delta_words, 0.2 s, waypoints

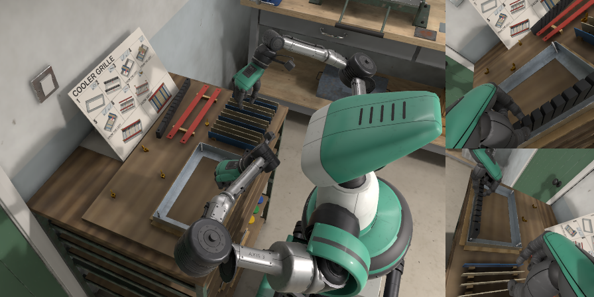R 90 885 974, 1 100 0, -80 0 -60, 16, tips 15 26 124, 15 69 126, 6 44 74, -10 40 66, -21 39 60. L 31 976 705, 1 100 0, 92 -1 -39, 4, tips 15 -33 124, 16 -58 125, 7 -45 63, -10 -43 56, -22 -42 51. Base. Camera 1080, 1 75 66, 100 -1 0

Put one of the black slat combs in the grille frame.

R right 0 open 1t500500500i500501500m500500500r500500500l500500500 L down 3 tipaway 0 close 4t502481493i503518493r500500500l500500500 B500500500
